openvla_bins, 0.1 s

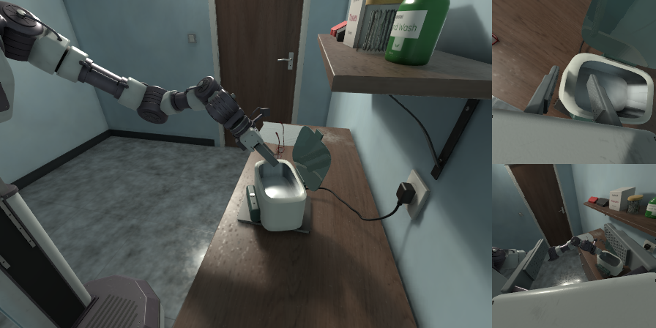R -260 -248 203, 47 -42 78, 88 21 -42, 104. L 86 -14 721, 67 63 41, 12 45 -88, 50. Camera 504, -1 -84 -54

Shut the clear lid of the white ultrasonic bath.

128 128 128 128 128 128 255 127 119 124 129 135 129 123
